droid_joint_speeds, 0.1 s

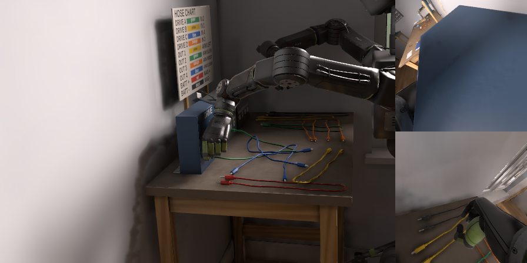R joints 126 47 -128 94 -83 115 -4, 439 -400 125, 16 -18 -97, -74 -68 1, 9, tips 17 30 106, 18 64 108, 6 44 74, -10 41 66, -22 39 60. L joints 112 29 -126 81 -96 88 -43, 575 276 38, 13 -6 -99, -6 -100 6, 0, tips 16 -36 105, 19 -57 108, 6 -45 63, -10 -42 56, -22 -41 51. Torso joints 256. Base. Camera 143 1615 504, 32 -91 -26, -95 -31 -7

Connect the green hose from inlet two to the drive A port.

[0.00, 0.00, 0.00, 0.00, 0.00, 0.00, 0.00, 0.91, 0.000, 0.000, 0.000, 0.000, 0.000, 0.000, 0.000, 0.000, 0.000, 0.000, 0.000, 0.000, 0.000, 0.000, 0.000, -0.01, -0.01, 0.00, -0.02, 0.00, 0.00, -0.01, 1.00, 0.012, 0.004, -0.001, 0.000, 0.000, 0.000, 0.000, 0.000, 0.000, 0.000, 0.000, 0.000, -0.006, -0.014, -0.003, 0.000, 0.000, 0.000, 0.00]
